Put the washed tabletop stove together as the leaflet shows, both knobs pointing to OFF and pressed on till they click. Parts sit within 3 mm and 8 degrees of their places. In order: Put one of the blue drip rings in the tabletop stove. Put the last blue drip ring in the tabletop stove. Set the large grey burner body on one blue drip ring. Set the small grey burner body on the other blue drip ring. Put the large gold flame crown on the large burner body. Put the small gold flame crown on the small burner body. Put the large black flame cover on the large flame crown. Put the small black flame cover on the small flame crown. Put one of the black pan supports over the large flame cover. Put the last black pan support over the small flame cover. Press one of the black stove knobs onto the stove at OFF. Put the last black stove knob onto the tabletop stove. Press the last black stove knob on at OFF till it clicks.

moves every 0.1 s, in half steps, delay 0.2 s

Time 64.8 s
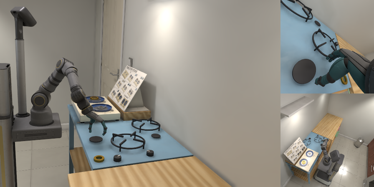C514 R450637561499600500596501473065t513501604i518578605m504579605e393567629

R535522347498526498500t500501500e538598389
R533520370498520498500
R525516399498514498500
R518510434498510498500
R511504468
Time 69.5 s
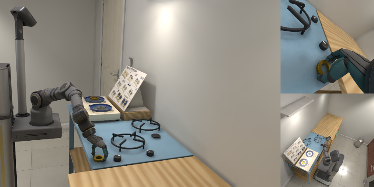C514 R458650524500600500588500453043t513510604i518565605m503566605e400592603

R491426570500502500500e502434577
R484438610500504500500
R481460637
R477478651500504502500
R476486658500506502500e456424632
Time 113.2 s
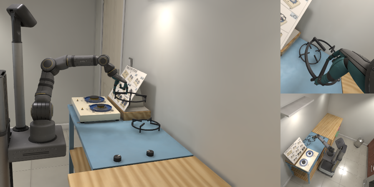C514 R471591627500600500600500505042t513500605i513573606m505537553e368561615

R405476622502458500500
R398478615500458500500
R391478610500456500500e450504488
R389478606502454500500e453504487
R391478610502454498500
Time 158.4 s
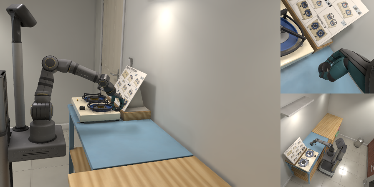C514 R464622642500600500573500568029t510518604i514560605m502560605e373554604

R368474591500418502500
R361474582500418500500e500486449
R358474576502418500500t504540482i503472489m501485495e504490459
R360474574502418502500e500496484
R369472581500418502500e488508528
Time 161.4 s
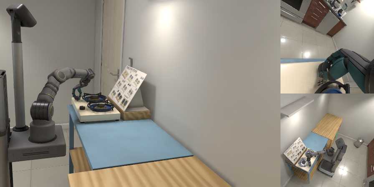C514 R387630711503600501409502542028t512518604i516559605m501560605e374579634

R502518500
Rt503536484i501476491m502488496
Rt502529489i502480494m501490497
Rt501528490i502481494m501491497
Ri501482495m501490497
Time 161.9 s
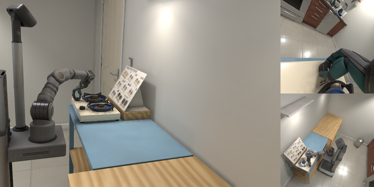C514 R387633711503600501409502542027t513519604i517559605m502560605e373580634

Ri499484495
R502502498
R502508498
R500516498
R500522498t504530489i499483495m501488496
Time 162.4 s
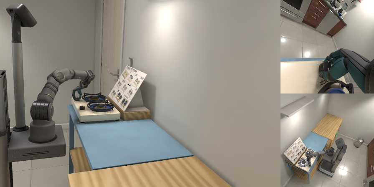C514 R387633711503600501409502542027t511519604i519558605m502560605e373580634

R500524500t505534486i498481493m501487495
Rt506537483i498479492m502486495
R502514500t506539481i497476490
R502506500t506539482
R502498500i497477491m502486496
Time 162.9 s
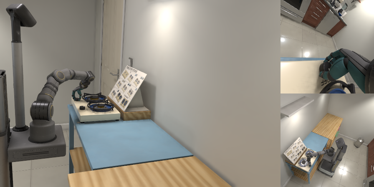C514 R387634711503600502409502542026t512519604i520556604m502559604e373580634

R502490500
R500486498
hold
R500488498t505539481i491482492m501485495
Rm501483493
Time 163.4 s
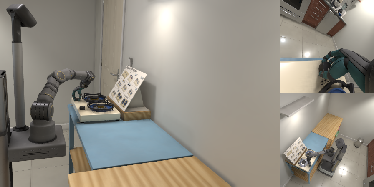C514 R387633711502600500409502542023t512520604i526551604m503561605e373580634

hold
hold
R501498504t505536482i495481491
R500502502t503528489i495484493m502486495
R500504502t500510498i498495499m501495499
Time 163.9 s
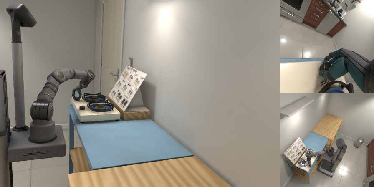C514 R387632711502600500409502542023t514522604i522553604m502561605e373580634

Rt499500500i500501500m500501500
Rt499499500i501501500m500501500
R502500502t499499500i500501500m500502500
Rt499499499i500502500m500503500
Rt498495499i500506500m500506500
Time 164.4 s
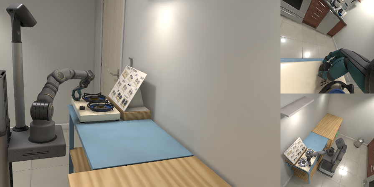C514 R386633711503600500409502542029t515518604i523556605m501563605e373580634

Rt498490500i498514501m501509500
Rt498490500i497513500m502506499
Rt499495500i496507500m502502499
Rt500500501m501498500
hold
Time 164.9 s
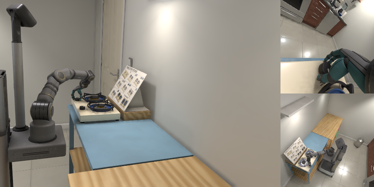C514 R387633711503600501409502542050t512508604i520569605m503571605e373580634

R502496498t500501500
R502478498t500501500i499500500
R501458496t500498500i499502500m500502500
R500432488
R500418474i500502500m500503500
R496418450t500496500i500504500m500504500
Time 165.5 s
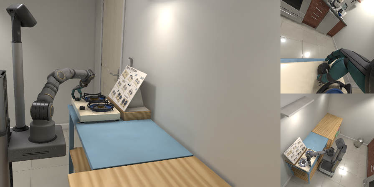C514 R387629711503600501409502542049t512508605i518570605m503570605e374579633

R493426430t500497500i500503500m500503500e469436446
R491434416500500500500t500495500i500505500m500505500e466432434
R492440410t500497500i500503500m500503500e468434426
R492444408t500494500i500505500m500505500
R492448410t500497500i500503500m500503500
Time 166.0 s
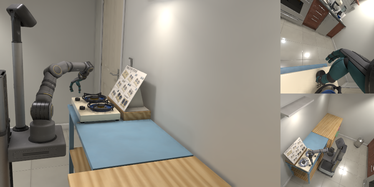C514 R385613699503600501409502542059t512504605i518575605m503575605e369566622

R494456420t500497500i500503500m500503500
R496466434
R498478458
hold
hold
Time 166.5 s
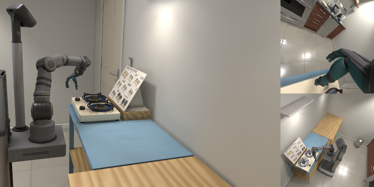C514 R383604683503600501409502542068t512499605i518580605m503580605e367556606

hold
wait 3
R504496497
hold
hold
hold
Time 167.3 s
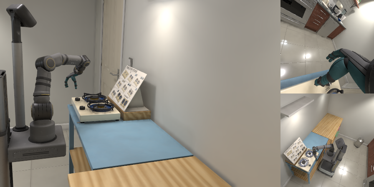C514 R383603681503600501409502542068t512499605i518580605m503580605e367555605

R504510514500510500500t500501500i500499500m500499500
R507520529500522502500t500505501i500495501m500498500
R508534549500542502500t500501500i500497500
R509542561500560502500t500503500i500497500
R510546565500574502500t501516500i500489500m500494500e474508514
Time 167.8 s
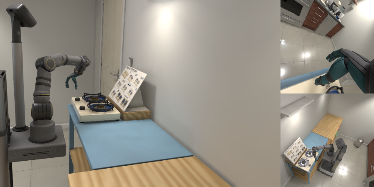C514 R384606686502600500414502552063t512501605i518576606m503578605e367556608

R510546565502580502500t500501499i500498500m500496500e469510511
R510544565502582502500t500500499m500497500e465512511
R510544565502582502500t500503499i500496499m500496499e462516516
R510544567502580502500t500501500i500499500m500498500e457524525
R509546569504576501500t500509500i500494500m500496500
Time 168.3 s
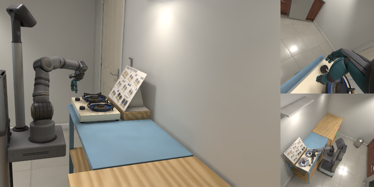C514 R386616700501600499455502589053t513507605i518572605m503573605e361559611

R508542564504562501500t500498500i500502500m500500501
R508534551504546499500
R505520532502528500500m500501500
hold
hold
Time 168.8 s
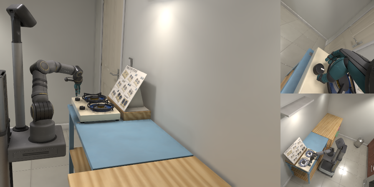C514 R387624712500600500495500600050t513508605i518571605m503571606e354565618

R502500500
hold
hold
R501512496498500498500
R499526494495500497500
R499536496
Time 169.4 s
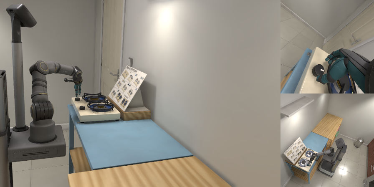C514 R387625712500600500497500600051t513507605i518571605m503571605e354566618

R500534498t500502500i500498500m500498500
R502524498t500507500i500496500
R502514498t500502500i500499500
hold
Ri500501500
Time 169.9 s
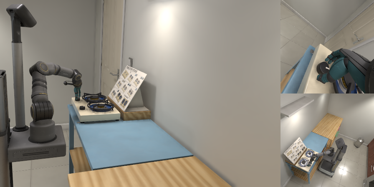C514 R387631712501600498497502600045t513511605i518568605m503570605e353567620

hold
Rt500505500i500495500m500495500
Rt500505500
Ri500495500m500495500
Rt500504500i500495500m500495500
Rt500504500i500495500m500495500
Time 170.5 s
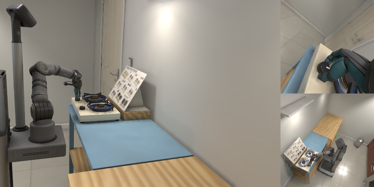C514 R387631712501600498497502600038t513514605i518565605m503565605e353567620

Rt500504500i501500500m500495500
R502500498t500504500i500501500m500500499
Rt500507499i500494499m500497499
Rt502523493i499483496m500491497
Rt504536485i499474492m501485495
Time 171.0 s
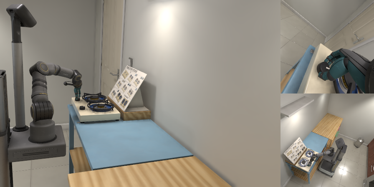C514 R387631712501600498497502600031t513518605i518562605m503563605e353567620

Rt504538482i499473490m501484494
Rt504539481i499472489m501483494
hold
Rt505538481i496474490
Rm501483494
hold
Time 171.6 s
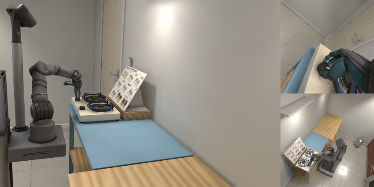C514 R387631712501600498497502600025t511521604i525556604m503561605e353567619

hold
R506496497
R506490497t508538481
R506486497
R506482497
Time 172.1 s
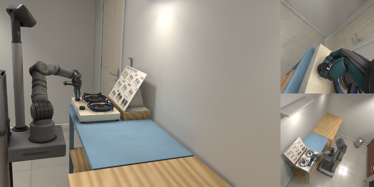C514 R386631712501600498497502600027t511521604i520558605m502562605e353567619

Rt503535481i498475490m501482494
Rt499506498i499480492m500487496
Rt499504500i499481492m500488496
R507500491498500500500t500504499i501480491m500488495
Rt501506497i504481492
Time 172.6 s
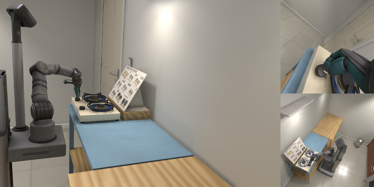C514 R386628713501600499497501600000t515548594i514552604m503554605e353567619

Rt501504498i503483493m500489495
Rt500502499i500485494m501490496
Rt499500500i499488495m501491496
R502498498500500500500t499494504i502493498m501494498
Rt498486505i502500500m500496499
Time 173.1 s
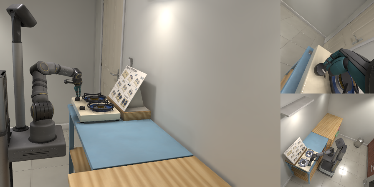C514 R387628712501600498497502600000t515546596i516550604m503555605e354567619

Rt498481506i501505502m500499500
R500500498
Ri500504501
Rt500501500i500500499m501497499
Rt502518494i499489496m501492497
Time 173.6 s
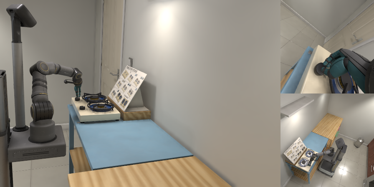C514 R387628712501600499497501600014t513527603i518552605m503555605e354567619

Rt504531484i499479490m501487494
Rt504529484i499480490m500486494
Rt503516490i500488493m500488495
Rt502506496i500492496m501492496
Rt501498500i499498499m501495498
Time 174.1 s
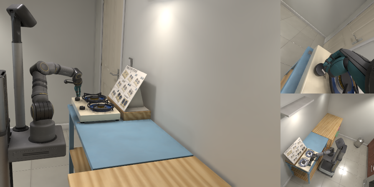C514 R387628713501600499497501600000t513543597i518545602m503552604e354567619

Rt501490503i499504501m501498499
Rt500484505i500508503m501500500
Rt500484505i500509503m500501500
Rt500497501i500501500m500497499
Rt503518493i499488495m500491497
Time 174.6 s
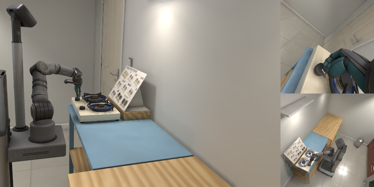C514 R387628712502600499497501600007t513532601i518551604m504554605e354567619

Rt505532482i499478489m501486494
Rt504526485i499482491
Rt503514492i500488494m500489495
Rt503505497i501493497m500492496
Rt502497501i500498500m500495498
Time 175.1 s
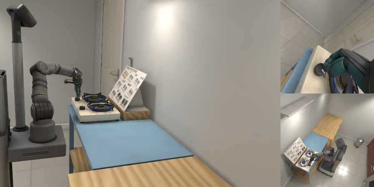C514 R387628713502600499497501600000t512543596i517545602m504553604e354567619

Rt501488505i499506503m501498499
Rt500482506i500510504m501500500
Rt500483505i500510503m500500501
Rt501497501i500501500m500497499
Rt503518493i499488495m500491497
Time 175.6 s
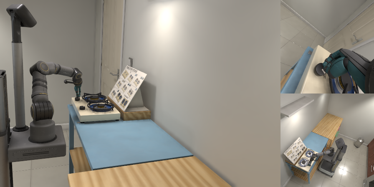C514 R387628712502600499497501600008t512532600i519550605m504555605e354567619

Rt505532483i499478489m501486493
Rt504526485
Rt503513492i500488494m500488495
Rt504505497i503493497m500492497
Rt503498500i503498499m500495498
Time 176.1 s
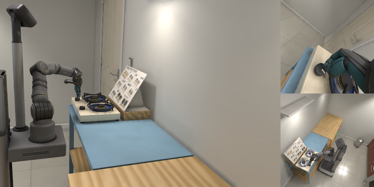C514 R387628713502600499497501600000t511543596i514546602m504553604e354567619

Rt501491503i502503501m501498499
Rt500484505i501508503m501500500
Rt499484505i501509503
Rt501504499i500496499m500494498
Rt504524488i499483492m500488495
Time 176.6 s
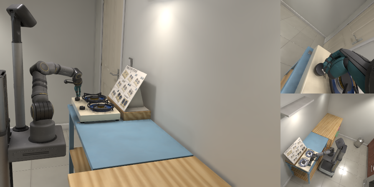C514 R387628712502600499497501600008t513532600i518551604m504555605e354567619

Rt505531483i499479489m500486494
Rt503520488i499487492
Rt503508496i500492497m501491496
Rt504501500i503497500m501494498
Rt503493503i503502502m501497499
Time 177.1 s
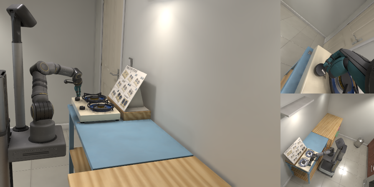C514 R387628713501600499497501600000t510543596i514545601m503552604e354567619

Rt501486505i501507503m500499500
Rt500482505i501510503m500501500
Rt501497501i500500499m500496499
Rt503518492i499487494m501490496
Rt505531483i499479489m501486494
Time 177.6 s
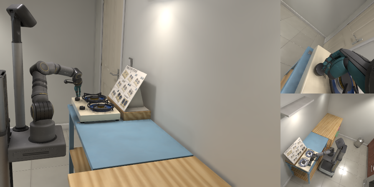C514 R387628712501600499497501600012t512529601i518552605m503555605e353567619

Rt504524486i499484492
Rt503512493i500490495m500489495
Rt503504498i503494498m500492497
Rt502497501i503499500m500495498
Rt501489503i501504502m501498499
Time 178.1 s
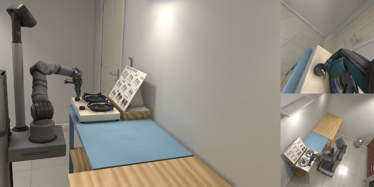C514 R387628713502600499497501600000t512543596i516546602m503552604e354567619

Rt500483505i501509503m501500500
Rt499488504i500507502
Rt501508497i500493497m500493497
Rt504527486i499481491m500487494
Rt505529484i499480490m500486494
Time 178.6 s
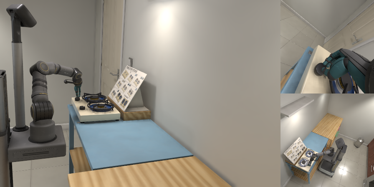C514 R387628712501600499497501600013t512528601i518552605m504555605e353567619

Rt503517490i498489494
Rt502503499i498496498m501491496
Rt502494504i500501501m501495498
Rt500486507i499508504m501497499
Rt500481507i500511505m501500500
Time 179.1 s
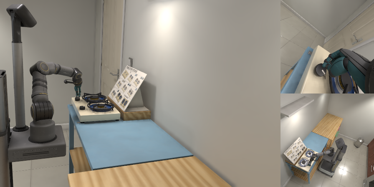C514 R387628713502600499497501600000t512548593i519540600m502552604e354567619

Rt501479507i501513505m501501500
Rt501489504i500506502m501499500
Rt502511496i499492496m501492497
Rt504529486i499481491m501486495
Rt505530483i499480489m500485493
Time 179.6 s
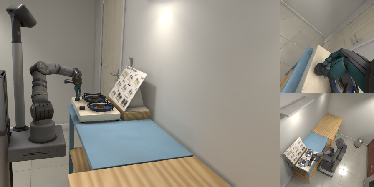C514 R387628712501600499497501600013t512528602i519552605m503556605e353567619

Rt503518489i497488493m500487494
Rt502501500i498499499m500490495
Rt502492505i501503502m501494497
Rt502487508i501508504m501496499
Rt501482508i501511505m501499500
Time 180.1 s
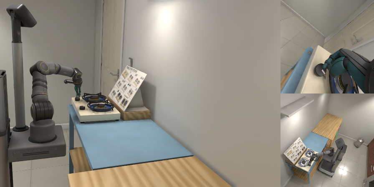C514 R387628713501600499497501600000t510549593i517539599m503552604e354567619

Rt501477508i501515505m500501500
Rt501482506
Rt502503499i500497499m500495498
Rt504524489i499484493m501489496
Rt505531483i498478490m501486495
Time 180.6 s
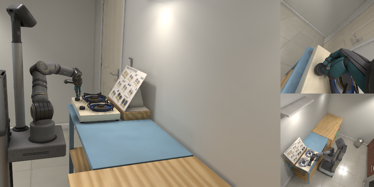C514 R387628712501600499497501600015t511527603i519554605m503555605e353567619

Rt503520489i498486493m501488495
Rt503509495i499491496m500490496
Rt503500500i501496499m500493497
Rt502492503i500502501m500496498
Rt501486506i500507503m501499500
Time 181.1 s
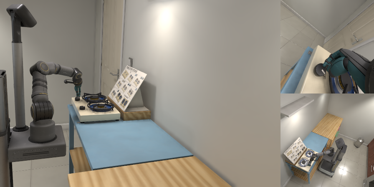C514 R387628713502600499497501600000t511546596i518544601m503553604e354567619

Rt500482506i500511503m501501500
Ri500508503
Rt502507497i500494498m500494498
Rt504526487i499482492m500488495
Rt505532483i499478489m500485494
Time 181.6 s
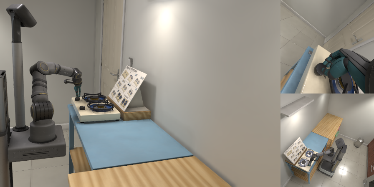C514 R387628712501600499497501600014t511527602i518553605m504556605e353567619

Rt504520488i498486492m501487494
Rt503507496i500492496m501491496
Rt504499500i502497499m501494497
Rt502491504i501503502m500496499
Rt501485506i500509504m500499500
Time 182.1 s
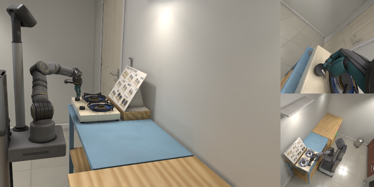C514 R387628713502600499497501600000t511546595i518542601m503552604e354567619

Rt501481506i500512504m500501500
Rt500485505i500509503
Rt502507498i499494498m501494498
Rt504526488i499482492m501488495
Rt505533482i499477488m501485494
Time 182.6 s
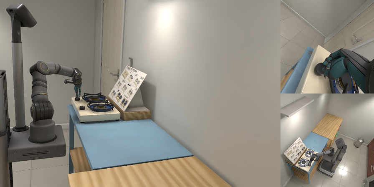C514 R387628712501600499497501600015t512527602i519553605m503556605e353567619

Rt504523486i498484491m500490496
Rt499484507i500507504m500504504
Rt500487507i502506505m500501504
Rt500489506i502504504m500500503
Rt500497502i501497501m500496501
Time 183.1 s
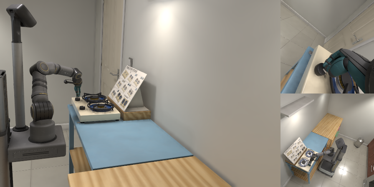C514 R387628712501600498497502600000t512539599i518547604m503547604e353567619

R502496498t500495501i500499500m500504500
R502482498i499503499
R502470498t501497500i499503499m500504499
R502468500500498500500t501497500i499505499m500504500
R502476500500494500500i499503499
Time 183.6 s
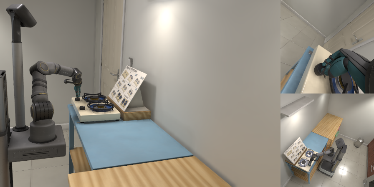C514 R387627712501600498497502600009t512528604i518549606m503550605e354566619

R504484499500486500500t501496501i500504500m500504501
R502490498500476502500i500503500m500503500
R502492498502470502500t500495500i500504500m500505500
R502494498502466502500t500498500i500502500m500502500
R502494498500464502500t500495500i500505500m500505500
